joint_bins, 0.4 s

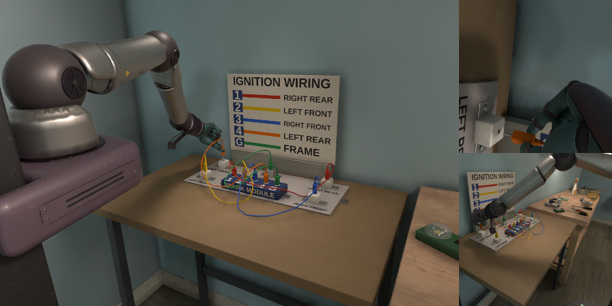R joints -7 86 19 49 62 -31 -125, 815 109 85, 39 -61 -68, 84 55 -1, 4, tips 16 32 125, 16 56 126, 7 45 64, -10 42 57, -21 41 52. Torso joints 880. Base. Camera -294 -489 503, 84 43 -33, 44 -90 -5

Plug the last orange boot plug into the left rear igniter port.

127 132 128 123 129 129 127 0 128 128 128 128 128 128 128 128 128 128 128 128 128 128 128 128 128 128 128
